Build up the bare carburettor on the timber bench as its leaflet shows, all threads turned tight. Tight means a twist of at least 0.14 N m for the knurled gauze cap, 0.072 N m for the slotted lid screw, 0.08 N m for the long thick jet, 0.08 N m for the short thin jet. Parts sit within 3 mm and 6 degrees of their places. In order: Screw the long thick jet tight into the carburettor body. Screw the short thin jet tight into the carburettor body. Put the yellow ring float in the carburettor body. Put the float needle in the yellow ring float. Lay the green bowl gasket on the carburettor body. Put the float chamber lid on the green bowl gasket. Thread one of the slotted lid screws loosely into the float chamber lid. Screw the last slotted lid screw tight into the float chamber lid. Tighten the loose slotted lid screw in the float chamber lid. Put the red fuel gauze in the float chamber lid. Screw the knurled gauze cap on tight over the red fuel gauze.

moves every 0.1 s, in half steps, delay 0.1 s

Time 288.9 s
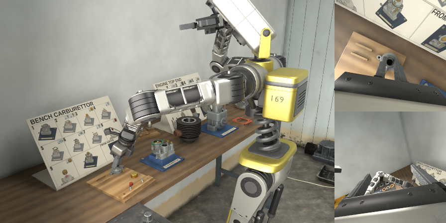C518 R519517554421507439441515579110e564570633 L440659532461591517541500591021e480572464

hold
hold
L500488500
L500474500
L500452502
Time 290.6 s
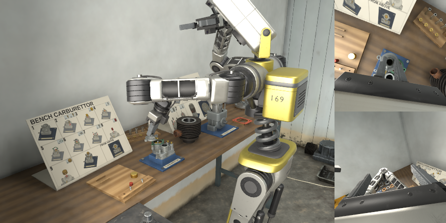C518 R519517554421507439441515579110e564570633 L480634560464591521551500586021e475564484

L523516516500502500500
L508512505
L502506500
hold
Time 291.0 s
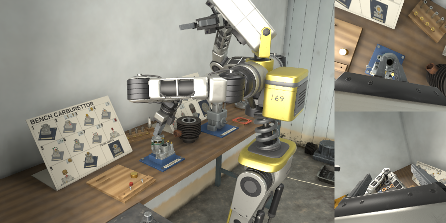C518 R519517554421507439441515579110e564570633 L483636562464591522551500586021e475564488

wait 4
L500506500
L500512500
L500512500
L500508500
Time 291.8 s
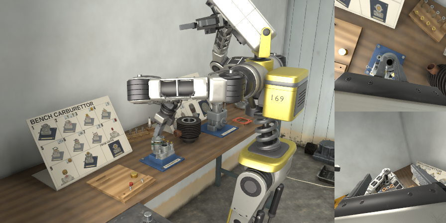C518 R519517554421507439441515579110e564570633 L483638562464591522551500586021e475565488

hold
hold
hold
L500502500
L500506500
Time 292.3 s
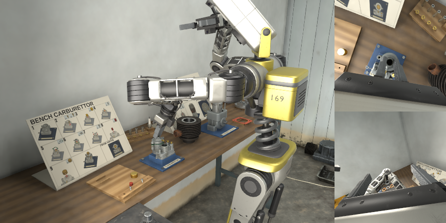C518 R519517554421507439441515579110e564570633 L483639562464591522551500586021e475566488

L500506500
hold
hold
L500500500500500502510
hold
